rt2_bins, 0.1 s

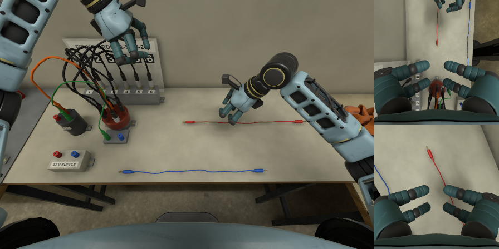R 472 -131 121, 17 37 -91, 91 -42 0, 21, tips 19 -19 109, 19 18 109, -19 19 109, -19 -19 109. L 504 115 308, 1 -41 -91, -100 -1 0, 21, tips 19 19 109, 19 -19 109, -19 -19 109, -19 19 109. Base. Head 0 57. Camera 124 0 572, 54 0 -84, 0 -100 0

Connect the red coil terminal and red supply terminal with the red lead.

0 130 110 124 121 130 134 207 128 128 128 128 128 128 128 128 128 128 128 128 127 117 113 137 129 128 207 128 128 128 128 128 128 128 128 128 128 128 128 128 128 128 128 128
